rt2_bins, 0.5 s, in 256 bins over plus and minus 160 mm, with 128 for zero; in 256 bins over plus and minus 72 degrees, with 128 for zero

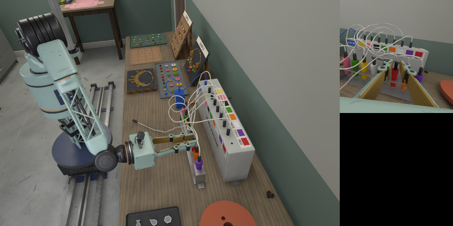R 1072 54 137, 55 83 -12, 84 -55 0, 26. Camera 1434 -450 844, -51 55 -66, 77 63 -7

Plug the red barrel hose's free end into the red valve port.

0 113 105 138 126 126 130 217
